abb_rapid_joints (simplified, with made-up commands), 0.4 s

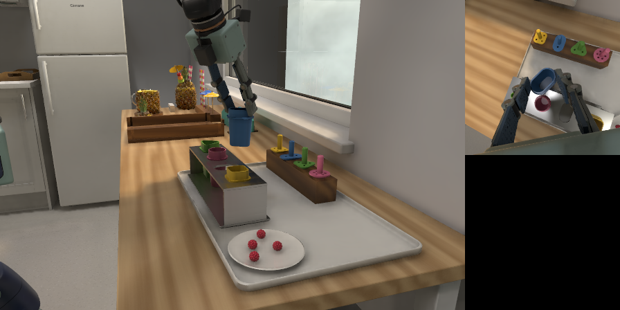R joints 64 33 63 122 131 -20 15, 550 -47 201, 47 14 -87, 27 -96 -1, 50. Torso joints 386. Camera 64 -686 323, 57 77 -29, 81 -59 -1
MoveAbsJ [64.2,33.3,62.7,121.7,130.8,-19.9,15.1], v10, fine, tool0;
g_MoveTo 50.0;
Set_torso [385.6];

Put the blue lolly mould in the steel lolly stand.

MoveAbsJ [86.1,48.1,81.4,122.5,133.3,-33.7,-14.0], v300, fine, tool0;
g_MoveTo 44.5;
